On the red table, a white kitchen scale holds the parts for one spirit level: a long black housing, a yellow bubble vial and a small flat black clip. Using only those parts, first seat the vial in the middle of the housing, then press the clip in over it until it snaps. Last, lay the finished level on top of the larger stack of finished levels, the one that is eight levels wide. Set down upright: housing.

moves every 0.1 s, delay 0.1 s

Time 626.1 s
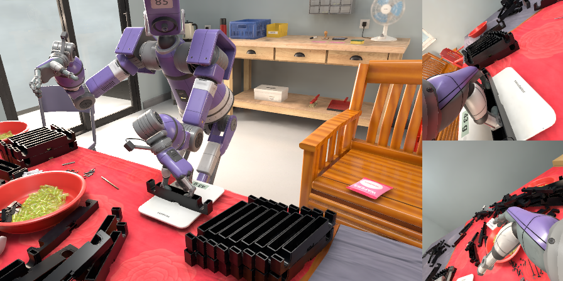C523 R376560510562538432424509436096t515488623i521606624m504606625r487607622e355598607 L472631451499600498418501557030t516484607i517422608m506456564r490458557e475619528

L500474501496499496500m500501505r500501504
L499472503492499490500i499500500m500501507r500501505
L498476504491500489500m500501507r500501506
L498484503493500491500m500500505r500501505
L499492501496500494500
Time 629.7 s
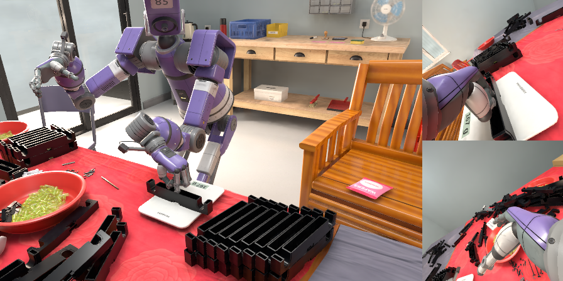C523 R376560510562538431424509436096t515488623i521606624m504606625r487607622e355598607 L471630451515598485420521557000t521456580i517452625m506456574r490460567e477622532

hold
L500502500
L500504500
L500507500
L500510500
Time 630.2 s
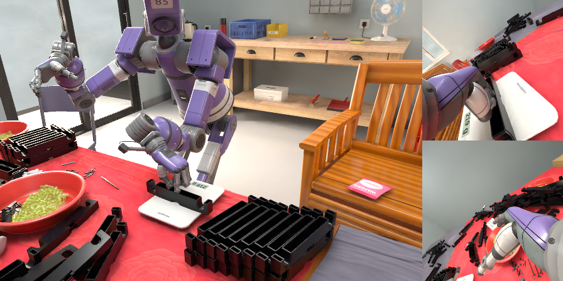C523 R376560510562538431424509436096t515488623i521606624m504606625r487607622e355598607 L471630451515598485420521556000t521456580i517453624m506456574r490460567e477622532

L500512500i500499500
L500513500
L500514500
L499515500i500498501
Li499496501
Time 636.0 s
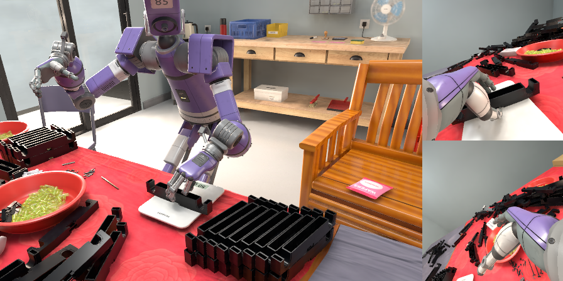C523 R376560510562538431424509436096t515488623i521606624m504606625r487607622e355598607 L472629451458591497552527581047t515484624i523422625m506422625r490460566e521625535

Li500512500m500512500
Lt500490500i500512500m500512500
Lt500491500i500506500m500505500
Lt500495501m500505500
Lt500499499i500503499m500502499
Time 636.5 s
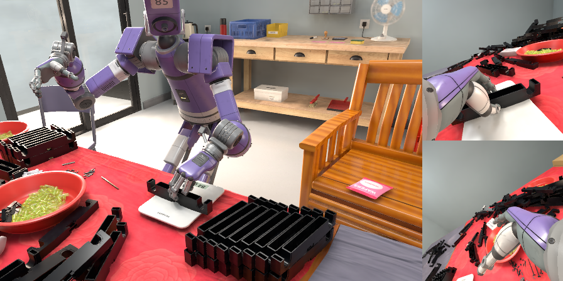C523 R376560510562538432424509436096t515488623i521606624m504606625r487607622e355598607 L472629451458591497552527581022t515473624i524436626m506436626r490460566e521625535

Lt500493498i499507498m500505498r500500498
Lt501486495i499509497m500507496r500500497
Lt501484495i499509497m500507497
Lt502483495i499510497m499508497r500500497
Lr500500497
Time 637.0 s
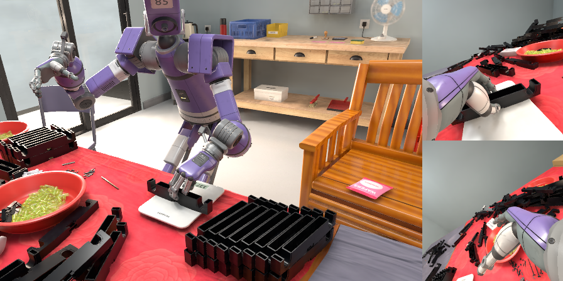C523 R376560510562538432424509436096t515488623i521606624m504606625r487607622e355598607 L472629451458591497552527581020t515472624i524438625m507438624r490460564e521625535

hold
Lr500500497
hold
Lt502483495m500507498r500499497
hold
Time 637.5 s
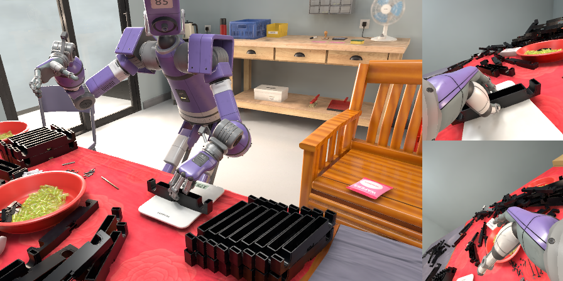C523 R376560510562538431424509436096t515488623i521606624m504606625r487607622e355598607 L472629451458591497552527581019t515473624i524438625m506438625r490460560e521625535

hold
L502487499500498500500r500499498
L504472497500496500500
L509457491500495500500
L515452487500493500500
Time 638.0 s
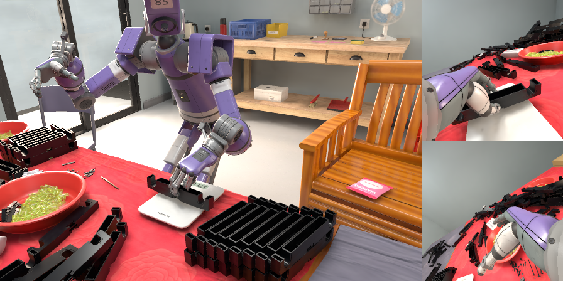C523 R376560510562538432424509436096t515488623i521606624m504606625r487607622e355598607 L473624450458591496550527582019t515473624i524438625m506438625r490458556e522623533

L521463483500485500500
L524483481501477501500e496498495
L528494477501473501500e493501498
L531498474501473500500e494499496
L534499471501473499500e494497493
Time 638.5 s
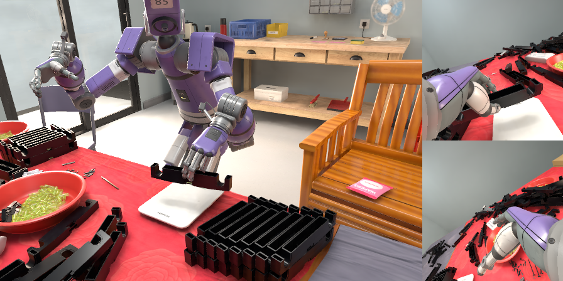C523 R376560510562538431424509436096t515488623i521606624m504606625r487607622e355598607 L484609440460590484522526594019t515473624i524438625m506438625r490458556e522619526

L535499470501473500500
L534499471501473500500
L534499471501473499500
L534499470501472499500
L533499470501473499500
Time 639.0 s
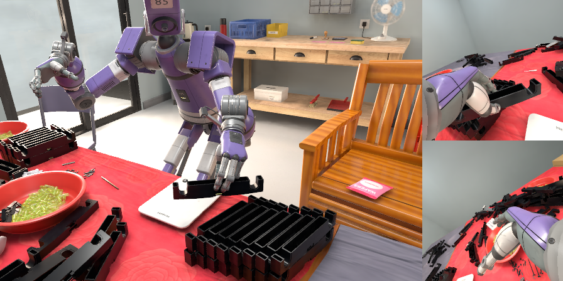C523 R376560510562538431424509436096t515488623i521606624m504606625r487607622e355598607 L503608424472591470475523594019t515473624i524438625m506438625r490458556e518616521

L531499472501475500500
L526499477500478500500
L521502481500483499500
L517506484500488499500
L513508488500493499500
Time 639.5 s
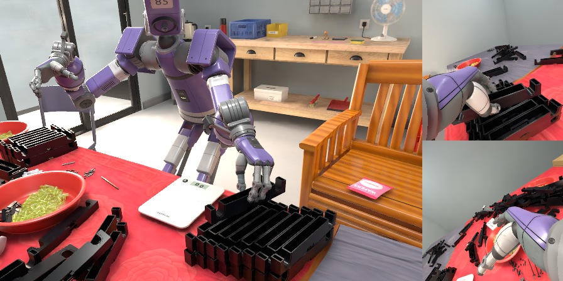C523 R376560510562538431424509436096t515488623i521606624m504606625r487607622e355598607 L519608411486592462438522576019t515473624i524438625m506438625r490458556e513609512

L509508492500496499500
L504505496
L501502499
hold
hold
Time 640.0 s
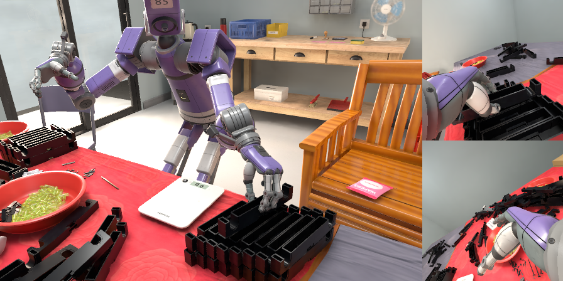C523 R376560510562538432424509436096t515488623i521606624m504606625r487607622e355598607 L523611407490592461433522571019t515473624i524438625m506438625r490458556e513608510

L500501500
L500503500
L500505500
L500506500
L500506500t503482495r500499500
L500506500
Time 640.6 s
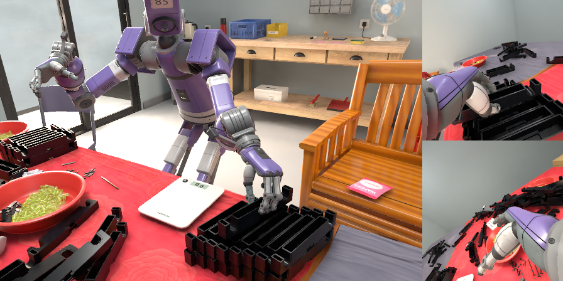C523 R376560510562538432424509436096t515488623i521606624m504606625r487607622e355598607 L523613407490592461433523571019t515473624i524438625m506438625r490458556e513608511

L500505500
L500504500
hold
L500502500
L500500500
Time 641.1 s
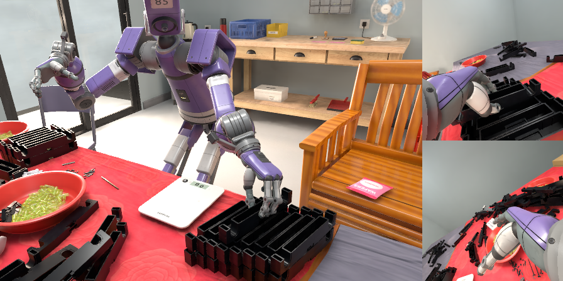C523 R376560510562538432424509436096t515488623i521606624m504606625r487607622e355598607 L523615407490592461433523571019t516473624i524438625m506438625r490457556e513609511

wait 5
Lt502487497i498507498m500505498
L499500500t500496499i499502499m500501499
Lt500501500i500499500m500499500
Lt500501500i501499500m500499500
Lt500502500i501498500m500498500
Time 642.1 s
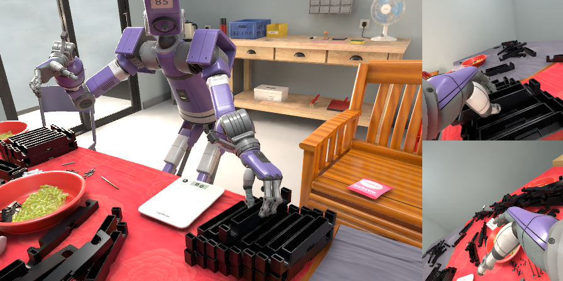C523 R376560510562538432424509436096t515488623i521606624m504606625r487607622e355598607 L523615407490592462433522571022t516474624i524436625m506437625r490457556e513609511

Lt500502500i500498500m500497500
Lt500506500i500492500m500492500r500501502
Lt500511500i499488500m500487500r500501505
Lt500508500i499489500r500501505
Lr500501505
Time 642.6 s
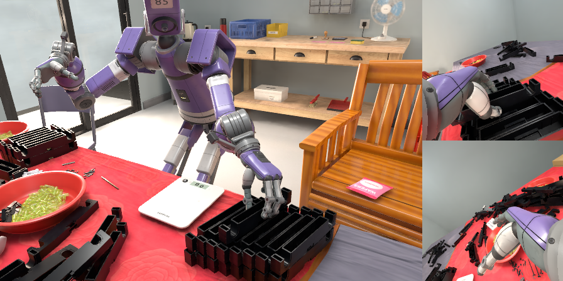C523 R376560510562538432424509436096t515488623i521606624m504606625r487607622e355598607 L523615407490592461433522571040t516482624i524427626m507427625r490458559e513609511

Lt499501500r500501505
Lr500501504
Lr500501503
hold
L500498500
L500490500
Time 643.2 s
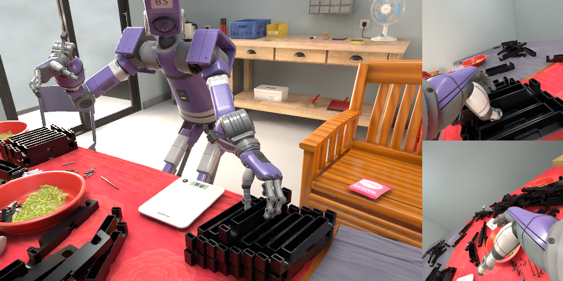C523 R376560510562538432424509436096t515488623i521606624m504606625r487607622e355598607 L523615407490592461433522571047t515485624i524423625m507422625r490460566e513609511

L501481501
L502470504
L502462506
L502463508
L502468508
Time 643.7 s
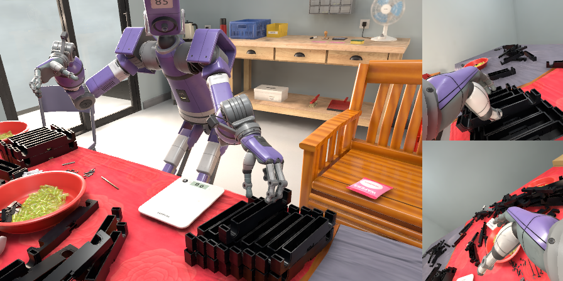C523 R376560510562538432424509436096t515488623i521606624m504606625r487607622e355598607 L523605408490592461433523571047t515484624i524423625m507422625r490460566e513605508

L502477506
L502485504
L501493502
hold
hold
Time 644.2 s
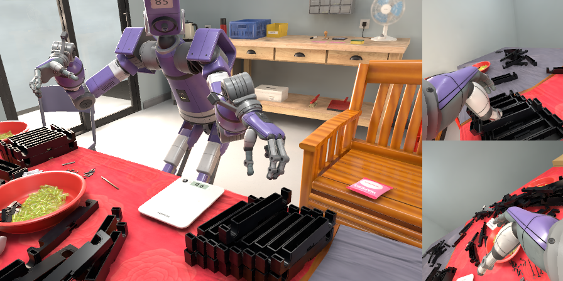C523 R376560510562538432424509436096t515488623i521606624m504606625r487607622e355598607 L524592411490592461433523571047t515484624i524423625m507422625r490460566e514602505

hold
hold
hold
hold
hold
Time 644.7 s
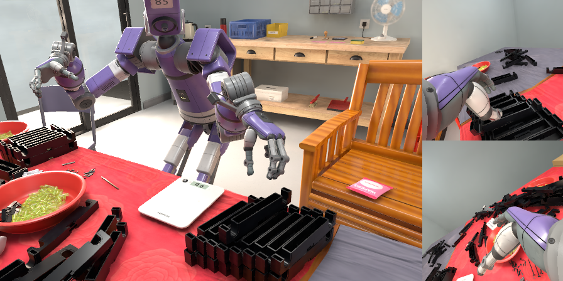C523 R376560510562538432424509436096t515488623i521606624m504606625r487607622e355598607 L524592411490592461433522571047t515484624i524423625m507422625r490460566e514602505

hold
hold
hold
hold
hold
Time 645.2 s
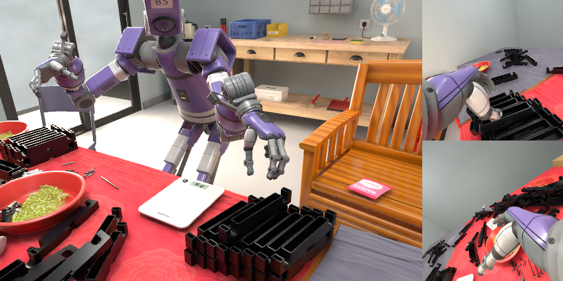C523 R376560510562538432424509436096t515488623i521606624m504606625r487607622e355598607 L524592411490592461433522571047t515484624i524423625m507422625r490460566e514602505

done
